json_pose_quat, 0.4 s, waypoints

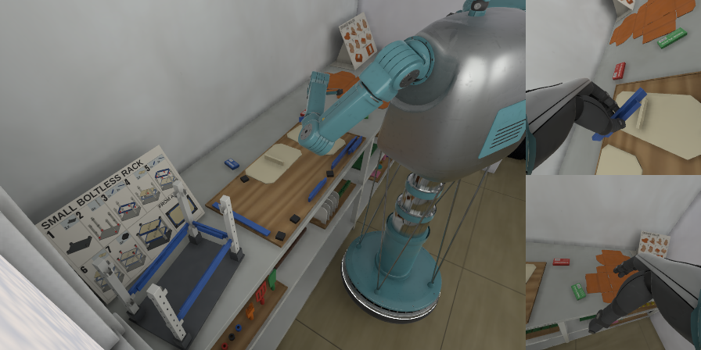R 411 -301 354, 8 39 -92, 99 -15 2, 96, tips 15 -12 123, 21 106 124, 4 106 125. L 467 192 161, -4 2 -100, -94 33 4, 10, tips 15 -32 125, 21 -58 125, 4 -56 126. Base. Camera -501 867 835, 70 -30 -65, -44 -90 -6
{"right": {"position": [0.411, -0.301, 0.354], "rotation": [0.127, -0.742, -0.639, -0.160], "gripper": 0.096, "thumb": [0.015, -0.012, 0.123], "index": [0.021, 0.106, 0.124], "middle": [0.004, 0.106, 0.125]}, "left": {"position": [0.467, 0.192, 0.161], "rotation": [0.011, 0.577, -0.817, -0.018], "gripper": 0.010, "thumb": [0.015, -0.032, 0.125], "index": [0.021, -0.058, 0.125], "middle": [0.004, -0.056, 0.126]}, "base": [0.000, 0.000, 0.000]}

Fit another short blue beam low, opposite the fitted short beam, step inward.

{"right": {"position": [0.412, -0.301, 0.354]}, "left": {"position": [0.463, 0.210, 0.172], "rotation": [0.011, 0.630, -0.776, -0.022], "gripper": 0.000, "thumb": [0.015, -0.046, 0.121], "index": [0.020, -0.053, 0.123], "middle": [0.005, -0.049, 0.123]}}
